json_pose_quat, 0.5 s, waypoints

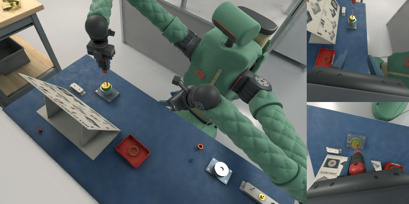R 626 -317 233, 0 0 -100, -55 84 0, 32. L 547 30 271, 1 -66 -75, -100 -1 0, 58. Base. Camera 936 283 900, -43 -36 -82, -73 68 8
{"right": {"position": [0.626, -0.317, 0.233], "rotation": [0.001, -0.286, 0.958, 0.002], "gripper": 0.032}, "left": {"position": [0.547, 0.030, 0.271], "rotation": [0.251, 0.664, -0.658, 0.252], "gripper": 0.058}, "base": [0.000, 0.000, 0.000]}

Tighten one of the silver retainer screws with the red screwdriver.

{"right": {"position": [0.626, -0.319, 0.234], "rotation": [0.000, -0.745, 0.668, 0.001], "gripper": 0.000}}
